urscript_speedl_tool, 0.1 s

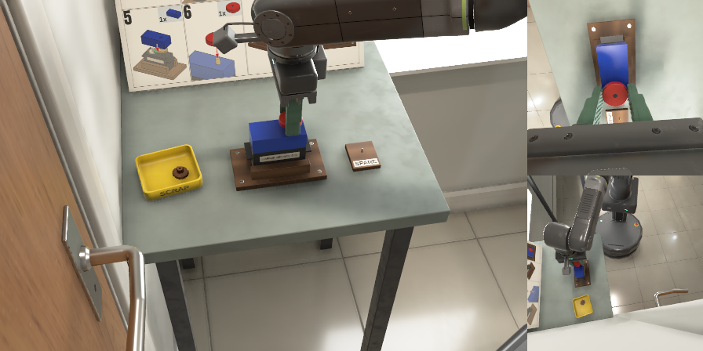R 27 636 666, 0 100 0, -16 0 99, 32. Camera 739, -1 75 66, 100 2 0

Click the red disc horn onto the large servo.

speedl(in_tool([-0.003, -0.002, 0.021, 0.00, 0.00, 0.00]), a=5)
rq_move(206)
